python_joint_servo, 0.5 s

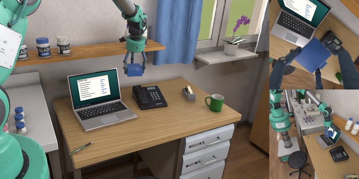R joints -40 34 33 57 10 45 49, 719 626 298, 7 22 -97, 27 94 23, 98. Torso joints 249. Camera 159 -534 799, 40 81 -44, 90 -43 3
arm.servo_j([-0.698, 0.597, 0.568, 0.999, 0.176, 0.790, 0.863])
arm.gripper.move(0.098)
torso.move(0.249)

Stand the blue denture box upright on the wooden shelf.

arm.servo_j([-0.831, 0.505, 0.534, 1.057, -0.031, 0.819, 1.707])
arm.gripper.move(0.096)
